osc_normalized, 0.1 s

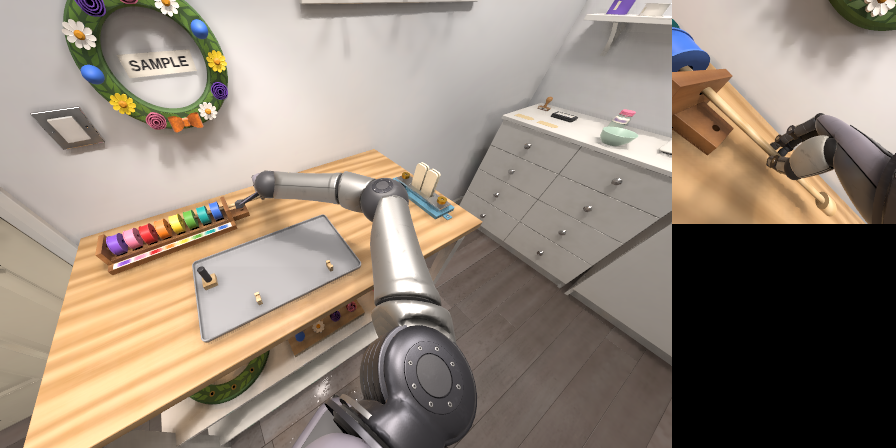R 670 -364 54, 32 -12 -94, 86 -39 34, 5, tips 13 29 105, 21 46 106, 5 47 105, -9 36 47. Base. Head -50 45. Camera 103 -65 516, 45 -54 -71, -77 -64 0

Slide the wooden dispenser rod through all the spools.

[0.007, 0.014, -0.001, 0.000, 0.000, 0.000, 1.00, 0.000, 0.000, 0.000, 0.000, 0.000, 0.000, 0.000, 0.000, 0.000, 0.000, 0.000, 0.000, 0.000, 0.000, 0.000, 0.000, 0.000]
